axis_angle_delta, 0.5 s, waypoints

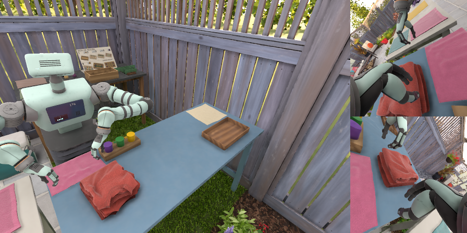R 494 -183 112, 4 4 -100, 77 63 6, 29, tips 13 19 104, 18 59 105, 4 60 105. L 475 40 128, -6 5 -100, -55 83 7, 28, tips 13 -19 104, 18 -60 105, 4 -60 105. Base. Camera 1196 -115 775, -62 57 -53, 66 75 4

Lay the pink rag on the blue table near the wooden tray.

right position: -1.6 0.9 -2.7; rotation: -0.09 0.15 -0.98 11.7; gripper: 2.9; thumb: 0.0 0.0 0.0; index: 0.0 0.0 0.0; middle: 0.0 -0.1 0.1
left position: -2.0 0.0 -3.2; rotation: -0.08 -0.03 -1.00 34.4; gripper: 2.8; thumb: 0.0 0.0 0.0; index: 0.0 0.0 0.0; middle: 0.0 0.0 0.0
base: 0.0 0.0 0.0
